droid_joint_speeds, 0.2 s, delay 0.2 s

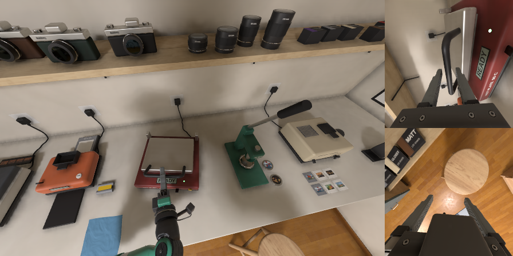R joints 26 52 3 0 -55 -26, 389 -389 740, 0 0 -100, 0 -100 0, 80. L joints -36 -6 121 104 93 -28, 333 246 1008, 62 75 -25, -21 -14 -97, 34. Torso joints 391. Base. Head 36 52. Camera 261 44 1541, 50 36 -79, 59 -81 0

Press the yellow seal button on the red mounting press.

[0.00, -0.02, 0.06, 0.00, -0.04, 0.00, 0.00, -0.59, -0.05, -0.14, 0.01, 0.18, 0.35, 0.67, 0.000, 0.000, 0.000, 0.00, 0.00, 0.00]
